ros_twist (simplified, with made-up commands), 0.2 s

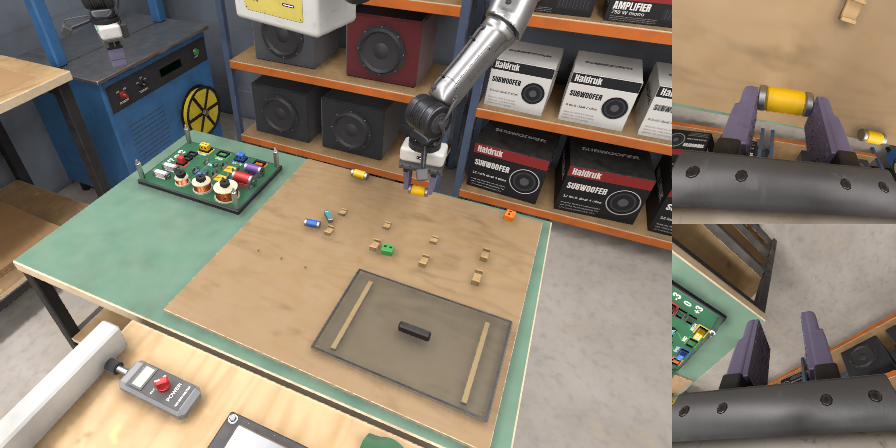R 360 -360 228, 0 0 -100, -38 -93 -1, 32. L 214 544 102, -1 1 -100, 28 -96 -1, 45. Base. Camera 1029 918 744, -60 -46 -66, -60 80 0

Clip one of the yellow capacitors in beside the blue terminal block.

right_twist: {linear: {x: 0.000, y: 0.000, z: 0.000}, angular: {x: 0.00, y: 0.00, z: 0.00}}
right_gripper: {position: 0.032}
left_twist: {linear: {x: 0.148, y: -0.218, z: 0.001}, angular: {x: -0.01, y: -0.01, z: -0.02}}
left_gripper: {position: 0.035}
cmd_vel: {linear: {x: 0.000, y: 0.000}, angular: {z: 0.00}}
